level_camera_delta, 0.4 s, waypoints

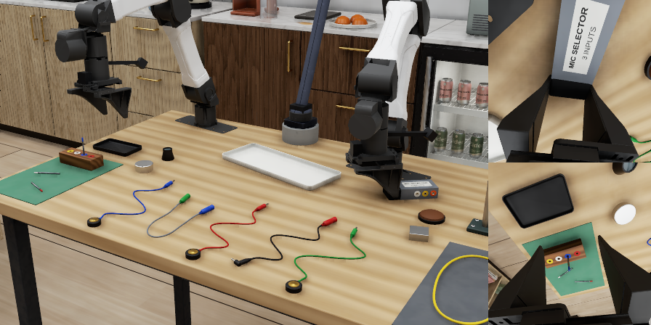R -331 476 1569, 2 100 -9, 78 -7 -62, 75. L 321 578 1307, 3 100 -4, 9 -5 -99, 48. Camera 597, 0 37 93, 100 1 0

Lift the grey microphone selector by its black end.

L481441486498501501490
